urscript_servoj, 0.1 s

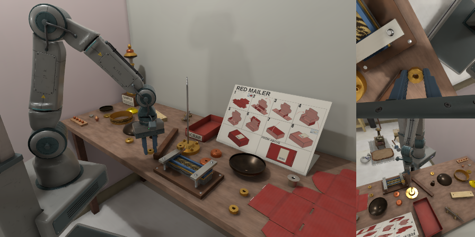R joints 49 9 -14 131 3 41 74, 223 -306 68, -1 1 -100, -66 75 1, 26. Torso joints 375. Base. Camera -451 -653 528, 87 29 -40, 31 -95 -3
servoj([0.8526, 0.1565, -0.2436, 2.2910, 0.0521, 0.7113, 1.2912])
rq_move(194)
set_torso([0.375])
set_base([0.000, 0.000, 0.0000])

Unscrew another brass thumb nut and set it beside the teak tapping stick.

servoj([0.8369, 0.2087, -0.2654, 2.3232, 0.0908, 0.6230, 1.4456])
rq_move(254)
set_base([0.000, 0.000, -0.0001])
